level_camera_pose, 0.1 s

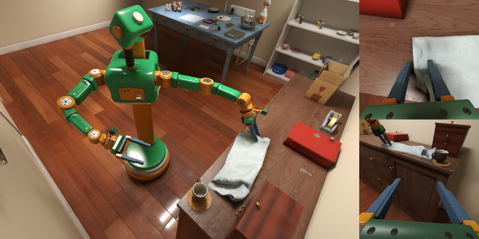R -124 697 445, 95 25 -19, -20 0 -98, 80. L 446 738 600, 49 82 -31, -49 -4 -87, 36. Camera 1554, 3 72 69, 100 -5 0
R469674361595525481480500402080 L612685400549582469451496413036

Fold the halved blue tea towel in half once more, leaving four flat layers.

L611684400548582469451496413036
